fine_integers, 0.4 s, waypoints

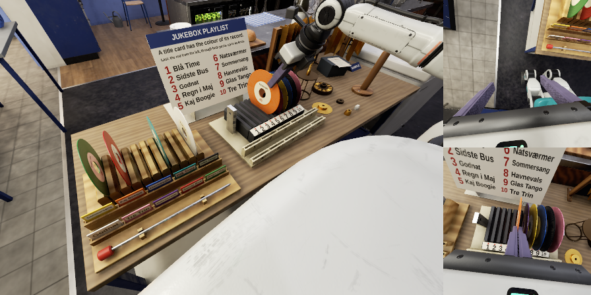R 462 -575 974, 47 -5 -88, -10 -99 0, 1. L 270 280 1062, 0 0 -100, 12 -99 0, 128. Base. Head -41 49. Camera 129 -51 1303, 50 -43 -75, -65 -76 0
46246,-57504,97432,30191,-1545,7629,75,27021,27972,106192,-31340,-1858,12,12800,0,0,0,-7095,8484

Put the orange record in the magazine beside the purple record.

46186,-57461,94586,30189,-1550,7643,0,27007,27995,106209,-31341,-1861,12,12800,-2,-4,-3,-7089,8463
